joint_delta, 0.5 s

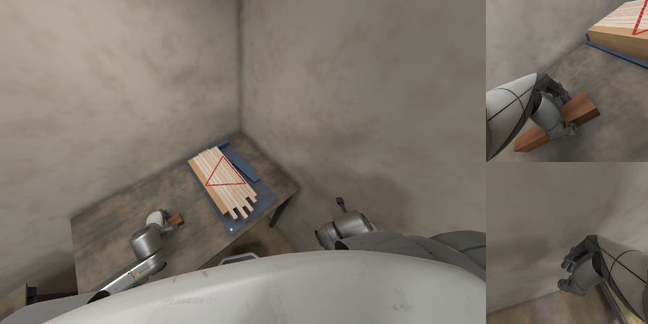R joints -37 16 -8 133 -26 -100 107, 195 -456 127, 10 -3 -99, -23 -97 1, 23, tips 15 31 134, 25 70 135, 7 70 135, -11 71 131. L joints -6 48 -55 115 -19 -64 97, 386 287 32, 3 -8 -100, -93 -38 0, 47, tips 13 -19 134, 25 -82 136, 7 -83 135, -11 -83 132. Torso joints 924. Base. Head -10 54. Camera 122 -12 805, 57 -10 -81, -18 -98 0

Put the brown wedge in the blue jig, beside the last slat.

Rt501500500i500501501 L500500500500499499500489t500498499i500508500m500507500r500508500 B500500500
